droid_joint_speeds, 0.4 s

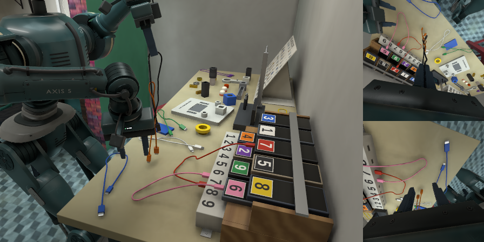R joints 105 55 -108 100 114 -76 101, 451 -225 140, -8 29 -95, -88 -47 -6, 45. L joints 127 0 -95 75 -67 98 -79, 433 -50 349, 22 11 -97, -46 89 0, 2. Torso joints 348. Base. Camera 735 -716 503, -28 85 -45, 95 32 1

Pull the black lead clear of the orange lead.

[-0.21, 0.12, 0.13, 0.03, 0.39, 0.30, 0.18, 0.59, 0.10, -0.06, 0.02, -0.15, -0.01, 0.12, -0.03, 1.00, 0.000, 0.000, 0.000, 0.000]
